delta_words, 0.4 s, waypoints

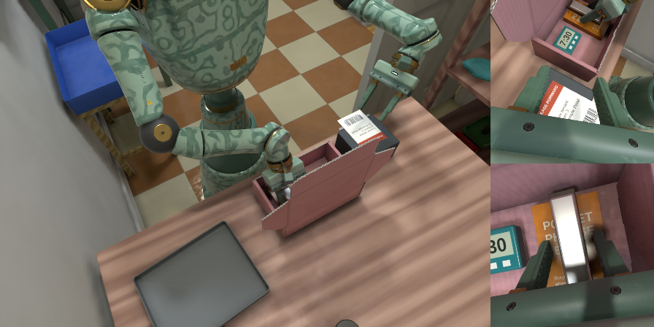R 59 893 418, 24 87 -44, -88 0 -47, 50. L 281 717 591, -51 70 -51, -71 0 71, 54. Base. Camera 930, -8 85 52, 100 9 0

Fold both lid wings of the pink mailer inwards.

R up 6 tipaway 0 L left 1 close 4 B500500500
